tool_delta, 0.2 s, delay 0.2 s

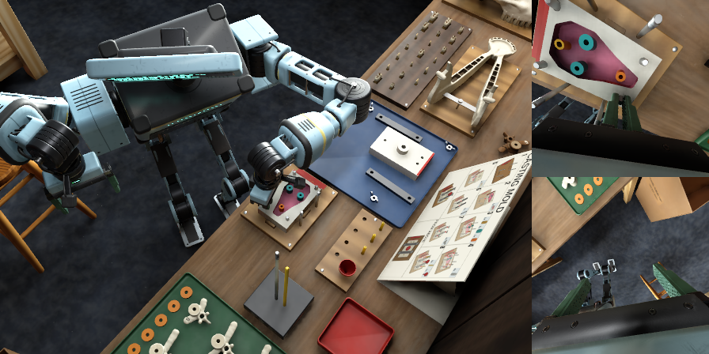R -412 922 510, 0 100 0, -89 0 -45, 110. L -12 1137 608, 0 100 0, -41 0 -91, 9. Base. Camera 1201, -1 85 52, 100 1 0

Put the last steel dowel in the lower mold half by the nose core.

L500500503500500500491 B500500500
